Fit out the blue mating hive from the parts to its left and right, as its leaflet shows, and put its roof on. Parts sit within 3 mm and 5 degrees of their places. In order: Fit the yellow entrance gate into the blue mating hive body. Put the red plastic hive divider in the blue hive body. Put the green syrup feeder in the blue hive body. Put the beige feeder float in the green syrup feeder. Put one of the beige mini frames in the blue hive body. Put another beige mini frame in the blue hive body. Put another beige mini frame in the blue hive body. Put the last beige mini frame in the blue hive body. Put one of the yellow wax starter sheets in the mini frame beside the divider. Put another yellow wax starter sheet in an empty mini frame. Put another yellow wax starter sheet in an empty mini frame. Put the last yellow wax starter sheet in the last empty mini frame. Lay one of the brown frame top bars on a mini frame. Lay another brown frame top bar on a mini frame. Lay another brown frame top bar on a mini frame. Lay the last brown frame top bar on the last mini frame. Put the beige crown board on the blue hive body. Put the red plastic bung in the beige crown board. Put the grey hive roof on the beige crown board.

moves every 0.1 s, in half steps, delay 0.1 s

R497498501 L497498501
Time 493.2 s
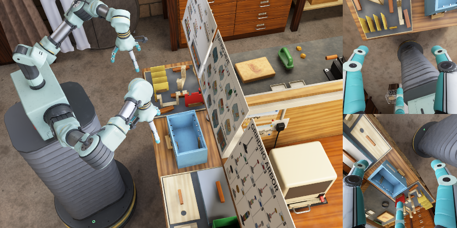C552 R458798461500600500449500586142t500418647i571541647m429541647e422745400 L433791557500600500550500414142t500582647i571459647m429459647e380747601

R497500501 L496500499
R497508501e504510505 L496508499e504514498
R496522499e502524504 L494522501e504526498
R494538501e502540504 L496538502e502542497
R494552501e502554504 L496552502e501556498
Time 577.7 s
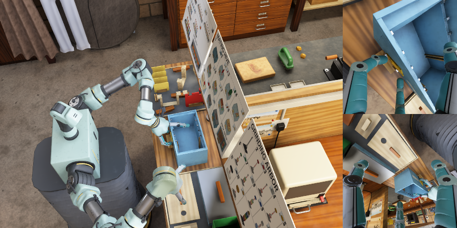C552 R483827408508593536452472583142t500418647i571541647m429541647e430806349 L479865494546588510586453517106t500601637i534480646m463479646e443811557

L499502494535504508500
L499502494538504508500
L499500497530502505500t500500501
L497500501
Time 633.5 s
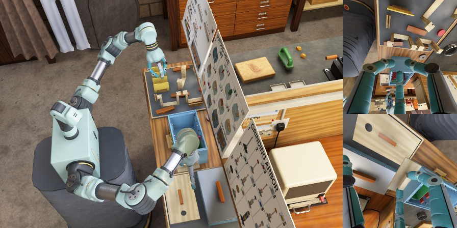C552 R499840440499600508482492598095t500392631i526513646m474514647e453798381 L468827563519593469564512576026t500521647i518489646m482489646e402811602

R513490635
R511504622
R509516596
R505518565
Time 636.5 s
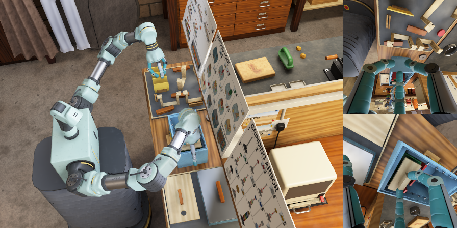C552 R502846467501599511483489598095t500392631i526513646m474514647e462801404 L468827563519593469564512576026t500521647i518489646m482489646e402811603

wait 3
R498498496499500502500
R498502496
R499512497
R499526497
R499542497
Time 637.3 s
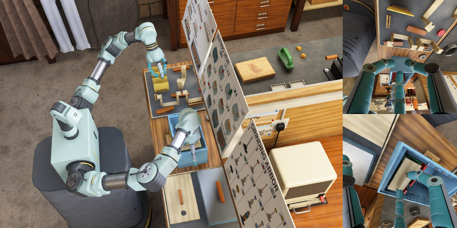C552 R502846467500599511483490598095t500392631i526513646m474514647e462802404 L468827563519593469564512576026t500521647i518489646m482489646e402811603

R498554496
R497562498
R497564498
R497558498
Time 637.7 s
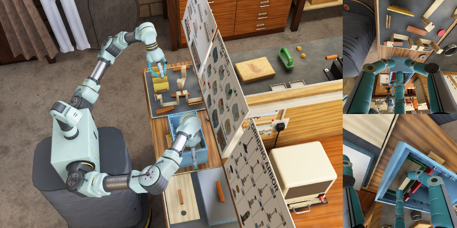C552 R502854467500599510483490598095t500392631i526513646m474514647e464806402 L468827563519593469564512576026t500521647i518489646m482489646e402811603

R497546498
R497530498
hold
hold
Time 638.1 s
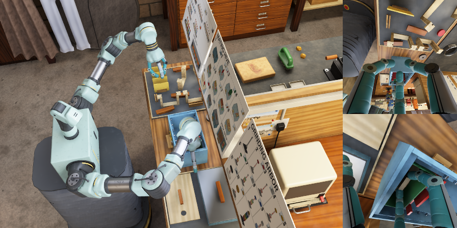C552 R502862467500599510483490598095t500392631i526513646m474514647e466811401 L468827563519593469564512576026t500521647i518489646m482489646e402811603

hold
hold
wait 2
Rt500499499i508505500m494503500
Ri509505499m491505500
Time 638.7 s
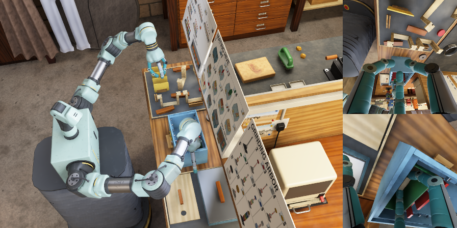C552 R502863467500599511484490598095t500392631i526513646m474514647e466812401 L468827563519593469564512576026t500521647i518489646m482489646e402811603

Ri509505499m490506500
Ri511504499m488505499
Ri514503500m487503500
Ri517502502m485501501
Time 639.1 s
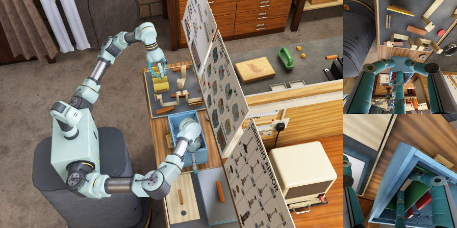C552 R502863467500599511484490598099t500391630i527517644m473518646e466812401 L468827563519593469564512576026t500521647i518489646m482489646e402811603

R498496499
hold
hold
Lt500512500i493504501m507504501
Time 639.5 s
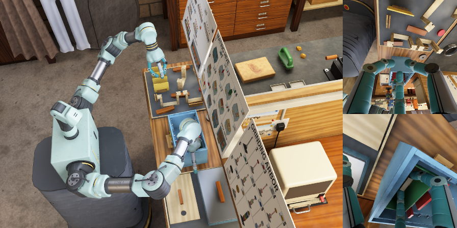C552 R502863467500599511484489598100t500391630i528518646m474518646e466812401 L468827563519593469564512576026t500521647i518489646m482489646e402811603

Lt500516501
Lt500516500i493505500m507505500
Lt500518500i495504499m505504499
Lt500514499
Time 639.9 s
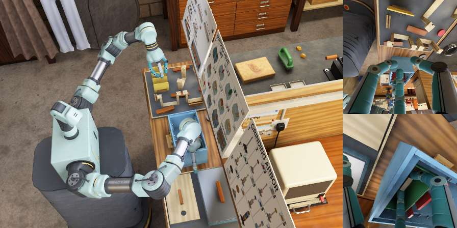C552 R502863467500599511483490598100t500391630i529518646m474518646e466812401 L468827563519593469564512576026t500537647i511493647m489493647e402811603

hold
hold
Lt500501500i499500500
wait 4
L498496496
L499496494
hold
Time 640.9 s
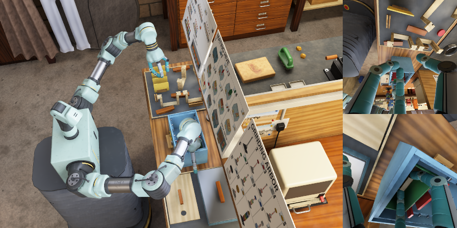C552 R502863467500599511483490598100t500391630i529518646m474518646e466812401 L468827563519593469564512576030t500549646i509495647m491495646e402811603

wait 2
L497498498
hold
R498494499 L497500498
R498480499 L499510494502502501500
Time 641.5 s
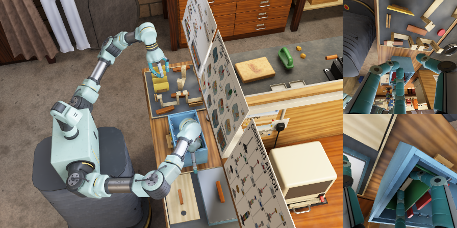C552 R502863467500599511483490598100t500391630i529518646m474518646e466812401 L468827562519593469564512576030t500549646i509495647m491495646e402811602

R497462498 L500522488504506501500
R495440490 L501534484508516503500
R492420476500498500500i499498500m501498501 L503540481512524503500
R484406447505490496500i494496500m505497501 L503542481516534505500
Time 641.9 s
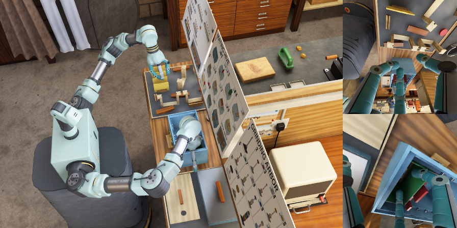C552 R502858467500599511484490598110t500391630i537518646m465517647e465809401 L468830561517594470567511573030t500549646i509495647m491495646e403812602

R480402418509482494500i490497500m509498500 L504540479519538508500
R478410388515472488500i495500500m504500499 L504540479522542507500
R475420369517464485500m500501499 L504538479523544508500
R476432360521458483500t500501500 L503536481523544508500
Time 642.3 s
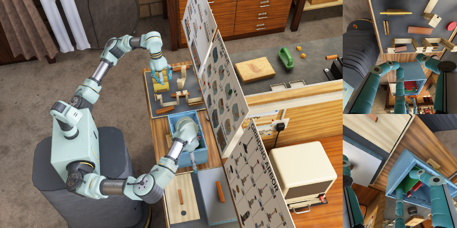C552 R500844455503599515474486596100t500391630i529516646m472516647e460802392 L469837559509597477580507560030t500549646i508495647m491495646e406812600

R478440357521456483500m499501500 L502536482522544507500
R480446355521456483500t500499500 L503538485522544507500
R479450353520458484500 L503540485521544509500
R480452355517464485500 L503544485521542509500
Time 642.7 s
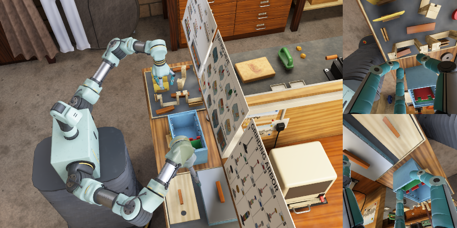C552 R497835434507596527452479585101t500391630i529516646m471517647e450802371 L469843557501599487591504540030t500549646i508495647m491495646e411810597

R482458362514470490500 L502544487519536508500
R485464388509480494500 L500544488514528504500
R490474417 L500540493509518504500
R493482452501496498500 L501530496504510501500
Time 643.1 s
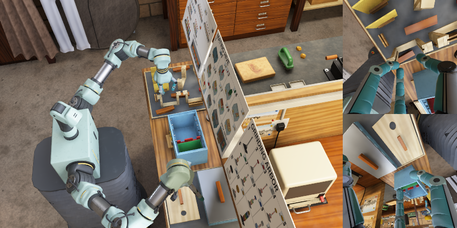C552 R495828414508593536438476575101t500391630i529516646m471517647e439805357 L469850555495600497597505523030t500549646i508495647m491495646e415809594

hold
hold
L497500501
hold
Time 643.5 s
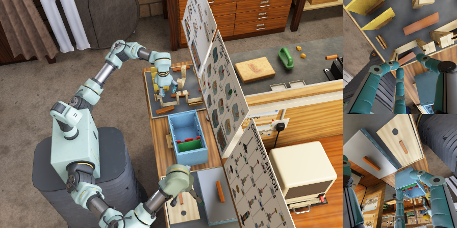C552 R494827410508593536437477574101t500391630i529516646m471517647e437805355 L470853554495600499598505520030t500549646i508495647m491495646e416810594

hold
R497498501
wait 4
R498498503 L496498502
R497498505 L498498503
hold
hold
hold
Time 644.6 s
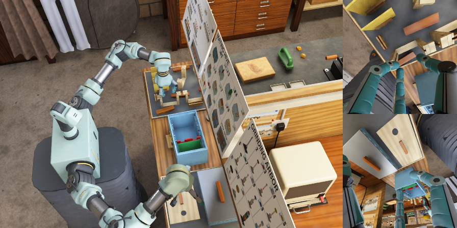C552 R494827410508593536437477574101t500391630i529516646m471517647e437805355 L470854555495600499598505520030t500549646i508495647m491495646e415810594

R497496501
hold
L497500501
L497510501
L496520502
L496530502
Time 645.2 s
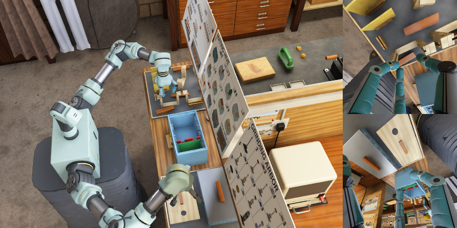C552 R494827410508593536437477574101t500391630i529516646m471517647e437805355 L470854555495600499598505520030t500549646i508495647m491495646e415811594

L496530502499498502500
L499522502
L497512501
L497504501500500500500
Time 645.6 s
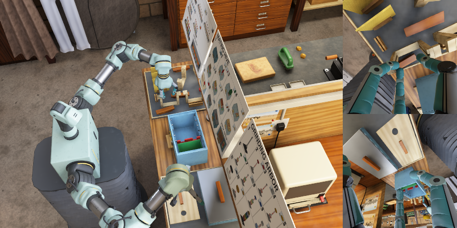C552 R494827410508593536437477574101t500391630i529516646m471517647e437805355 L470859555494600499598506521030t500549646i508495647m491495646e416814595

hold
L497498501
hold
Lt500511500
Lt500515500
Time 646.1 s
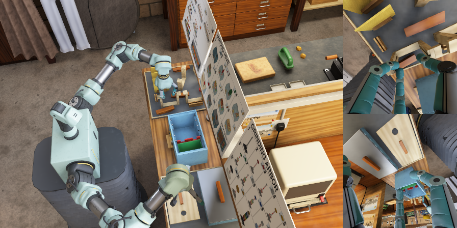C552 R494827410508593536437477574101t500391630i529516646m471517647e437805355 L470859555494600499598506521030t500549646i508495647m491495646e416814595

Lt500514500
Lt500509500
Lt500512499i501497501m501499500
Lt500515498i502495502m501498501
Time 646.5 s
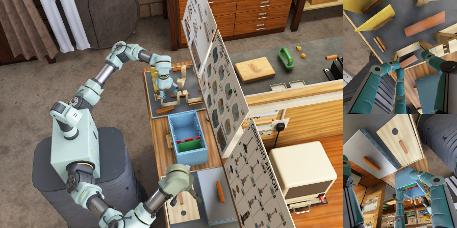C552 R494827410508593536437477574101t500391630i529516646m471517647e437805355 L470859555494600499598506521036t500561647i508498646m491497646e416814595

Lt500517496i502492502m501495501
Lt500520495i503489503m501493502
Lt500522494i503485503m500490502
Lt500522494i505482504m498487503
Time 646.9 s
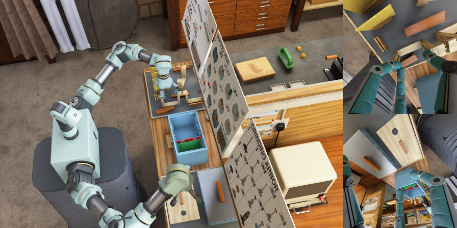C552 R494827410508593536437477574101t500391630i529516646m471517647e437805355 L470859555494600499598506521036t500563647i507499645m493498646e416814595

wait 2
L497486501
L498468496
L501442484t500503500i501496502m498497501
L503418466t500506500i501493503m496495502
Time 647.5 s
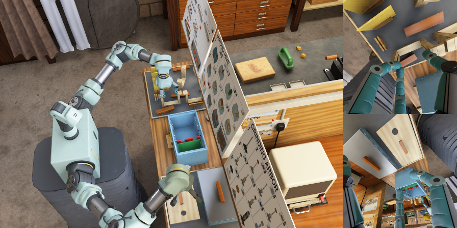C552 R494827410508593536437477574101t500391630i529516646m471517647e437805355 L470857555494600499598506521036t500563647i508498645m493497646e416813595

L508404443t500510499i502490504m495493502
L514396423t500513498i502487504m495492502
L522396407500498500500t500516497i502485504m496492502
L531400401t500520495i503483503m498493502
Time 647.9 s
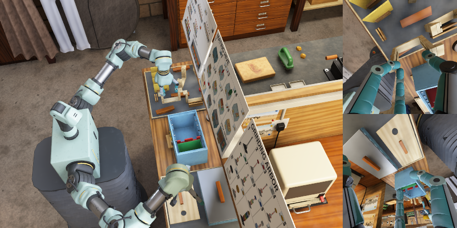C552 R494827410508593536437477574101t500391630i529516646m471517647e437805355 L471843546494600499598506521039t500562648i508498647m489494647e419805588

L539406396500496500500
L543412394
L545424391e554452377
L546440389499498497500
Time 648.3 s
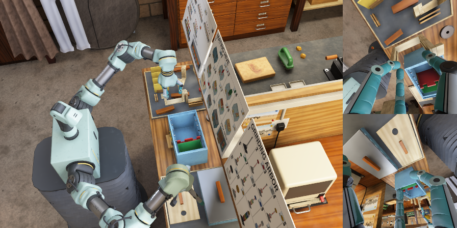C552 R494827410508593536437477574101t500391630i529516646m471517647e437805355 L478829531494600499597506522040t500562647i508498646m489494647e426794573

L543466390
L539490396
L530510417
L521518442
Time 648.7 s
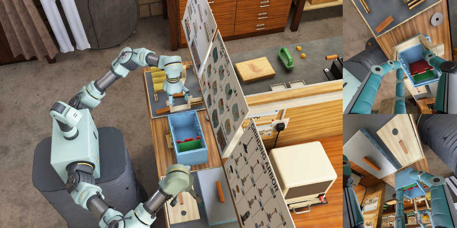C552 R494827410508593536437477574101t500391630i529516646m471517647e437804355 L484824514495600499597505523040t500562647i508498646m489494647e433789556

L511516469
hold
hold
hold
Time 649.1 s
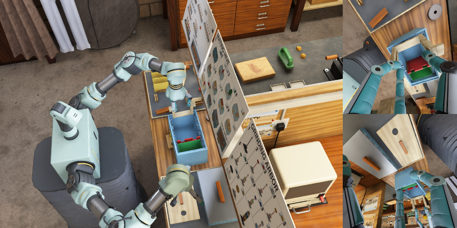C552 R494827410508593536437477574101t500391630i529516646m471517647e437804355 L487826508495600498597505523040t500562647i508498646m489494647e436791550

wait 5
L496498502500498500500
L495498504
hold
L495498504500500500500
